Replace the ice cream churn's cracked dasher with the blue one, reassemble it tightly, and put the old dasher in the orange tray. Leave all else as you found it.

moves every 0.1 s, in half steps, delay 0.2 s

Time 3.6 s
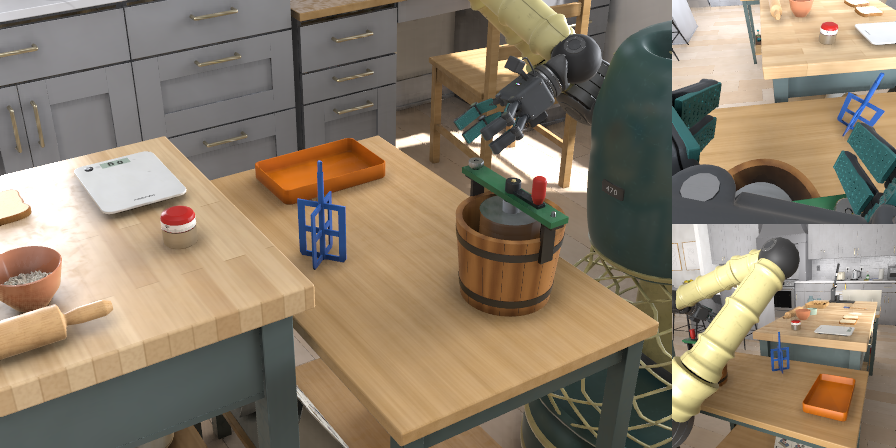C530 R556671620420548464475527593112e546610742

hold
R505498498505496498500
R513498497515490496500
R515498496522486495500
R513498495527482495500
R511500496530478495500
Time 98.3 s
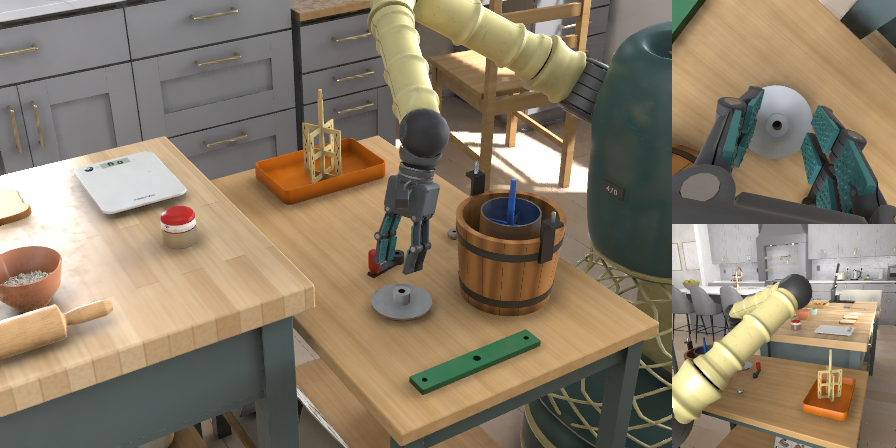C530 R522722605480595475421500561050e527636735

hold
hold
R502516501
R500536500
R500550500
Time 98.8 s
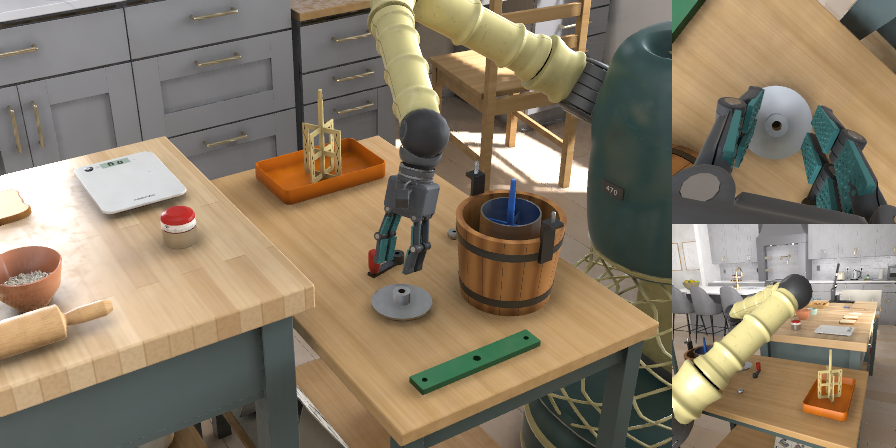C530 R523724605480595475421500561050e526636734

R500554500
R500552500
R500546500
R502536501
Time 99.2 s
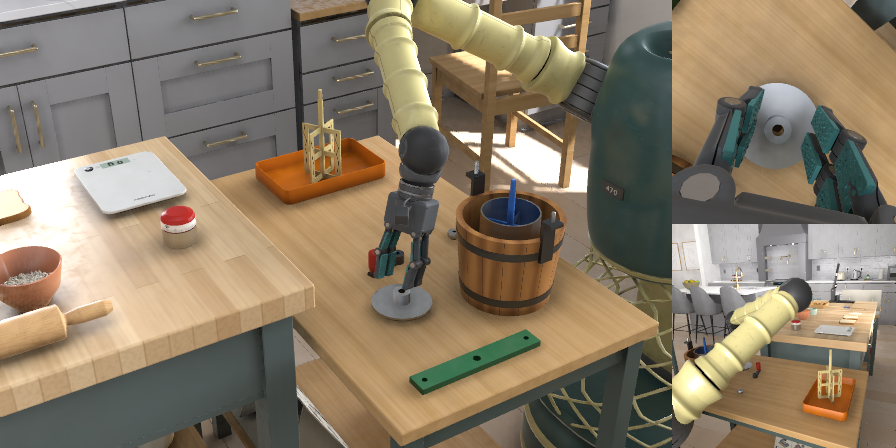C530 R522735605480595475421500561050e524640732

R503524499
R501512498
R500504500
hold
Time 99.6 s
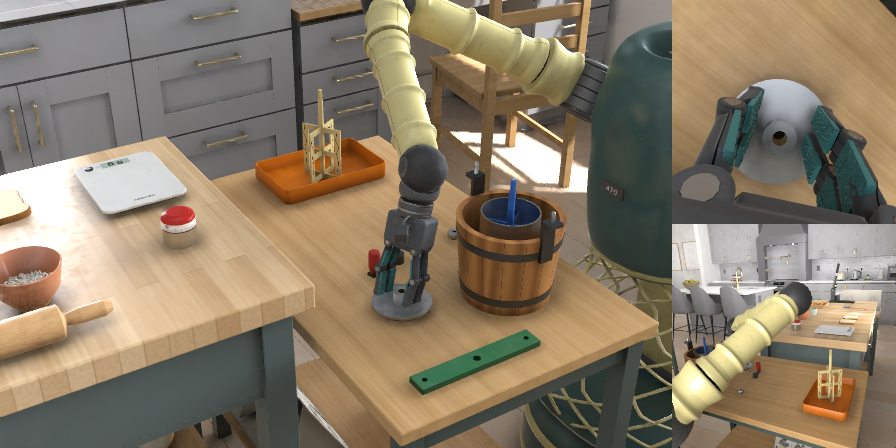C530 R522741604480595475421500561050e523642730

hold
R501498498500500500472
hold
R502500501
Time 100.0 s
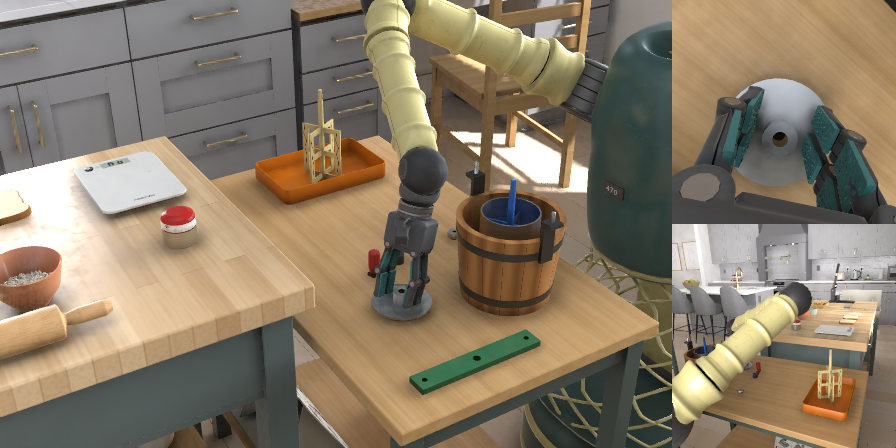C530 R522741604480595475421500561050e523642730

hold
hold
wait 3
R500478500
R501452498
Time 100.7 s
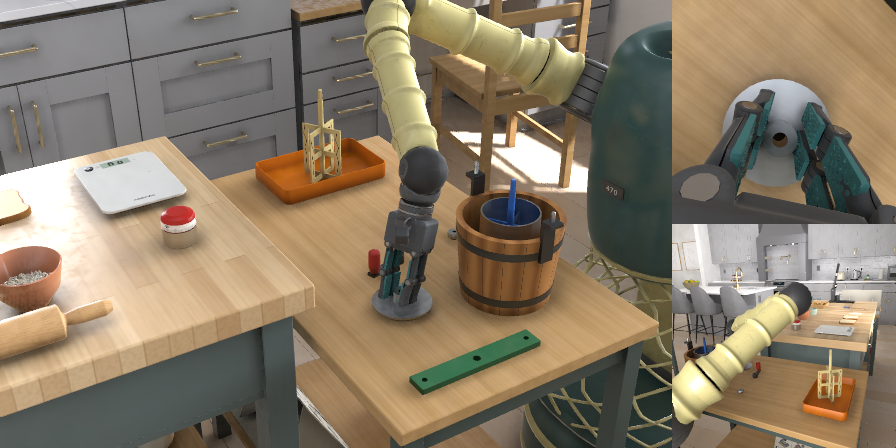C530 R522741605480595475421500561030e523642731

R503422499
R504404500500498500500
R508394502
R513392502500498500500e518468522
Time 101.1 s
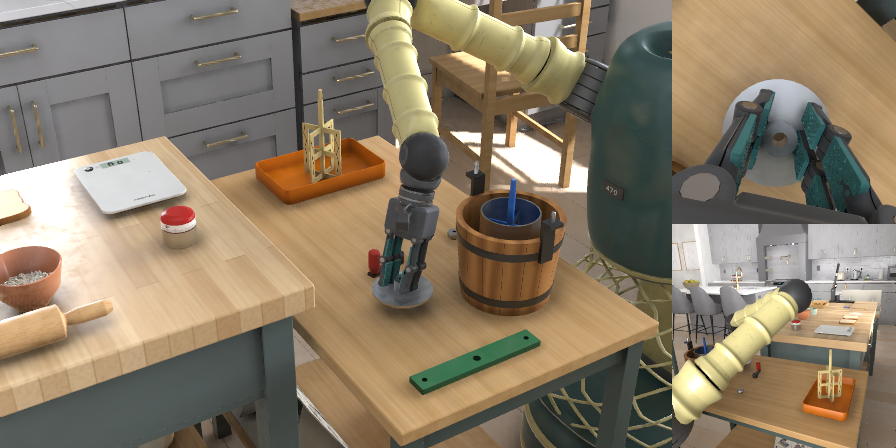C530 R523726605480595474420500561030e526636734

R517390502500496500500
R522392504
R532394507500496500500
R541398507
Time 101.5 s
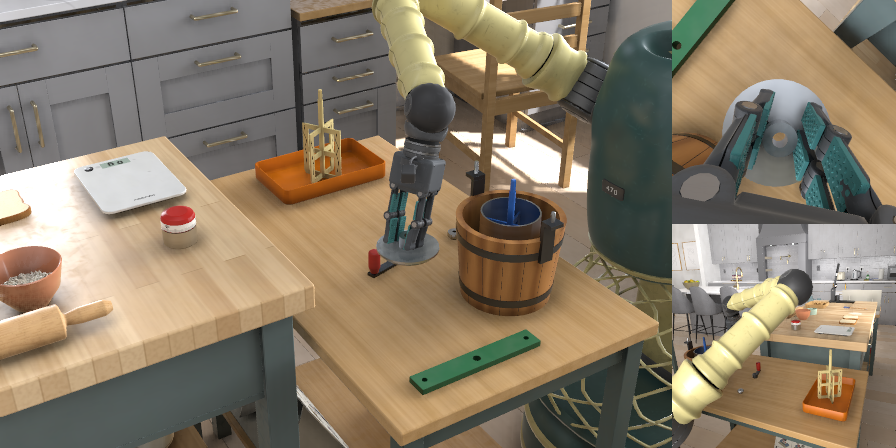C530 R527702606481595474419500559030e531629739

R549406509502498501500
R561410512
R575422515500496500500
R585436518
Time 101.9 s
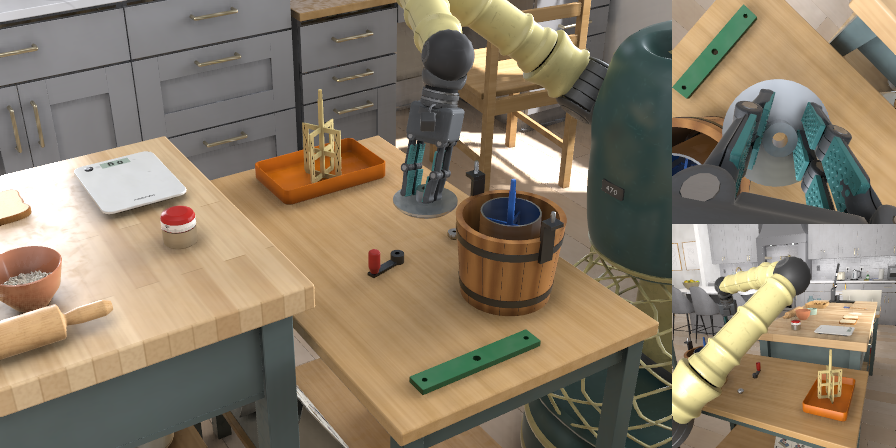C530 R536683608481595473418500557030e538619743

R593458519501496498500
R603480522
R603504522
R591524519501498498500
